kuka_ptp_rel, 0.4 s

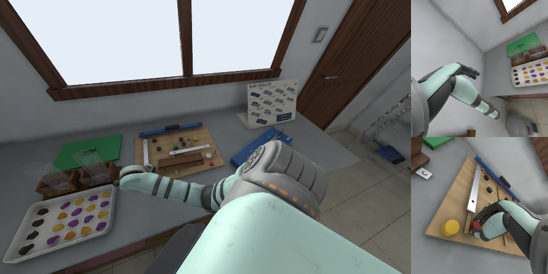R joints 20 3 -23 92 15 -123 120, 457 -171 825, 0 0 -100, 57 -82 0, 12, tips 13 26 104, 20 53 105, 5 50 105. L joints 13 130 20 107 143 -83 55, 387 330 1344, 0 0 -100, -100 0 0, 81, tips 13 10 103, 18 -89 104, 3 -90 105. Torso joints 318. Base. Head -52 44. Camera 71 -63 1449, 40 -57 -72, -79 -62 4

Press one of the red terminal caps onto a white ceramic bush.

R: PTP_REL {A1 -2.67, A2 -0.39, A3 2.59, A4 8.95, A5 1.00, A6 -5.45, A7 -3.93}
R: GRIP(0.0)
R: SET_thumb({thumb_x -0.3, thumb_y -1.1, thumb_z 0.2})
R: SET_index({index_x 0.3, index_y -1.4, index_z -0.4})
L: PTP_REL {A1 0.16, A2 -0.01, A3 -0.03, A4 0.10, A5 0.02, A6 -0.08, A7 0.12}
